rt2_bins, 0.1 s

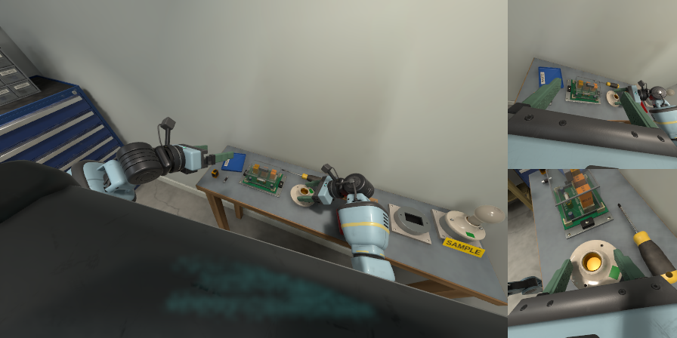R 523 -68 43, 20 68 -71, 96 -29 -1, 76. L 419 246 280, 80 -39 -44, -30 -91 27, 110. Base. Camera 83 22 641, 63 19 -75, 29 -96 0

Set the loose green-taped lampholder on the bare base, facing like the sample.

0 128 128 128 128 128 128 172 128 128 128 128 128 128 0 128 128 128
